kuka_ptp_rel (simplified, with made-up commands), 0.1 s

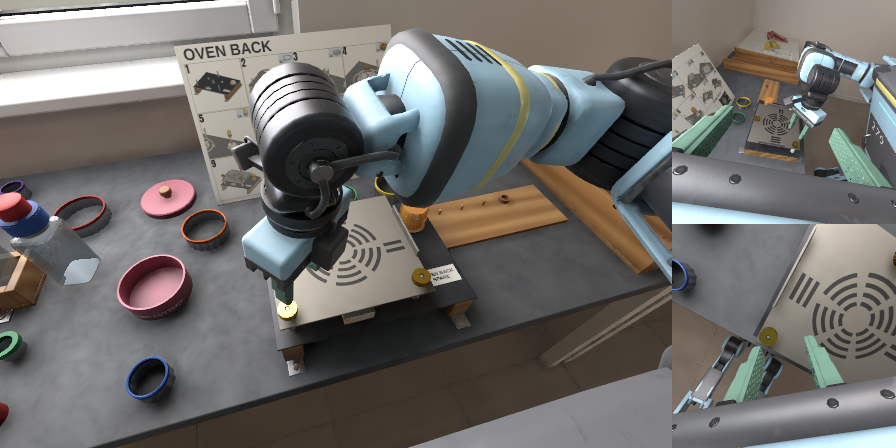R joints 118 23 -83 116 -91 92 50, 410 -28 954, 7 9 -99, 68 -73 -2, 46. L joints 96 42 -19 92 -57 91 -32, 499 209 1220, 0 -95 -32, -100 0 0, 110. Torso joints 388. Base. Head -14 49. Camera 197 -19 1288, 64 -16 -75, -25 -97 0

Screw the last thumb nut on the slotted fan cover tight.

R: PTP_REL {A1 -0.36, A2 3.37, A3 1.62, A4 2.34, A5 -1.12, A6 -2.11, A7 -2.81}
R: GRIP(51.1)
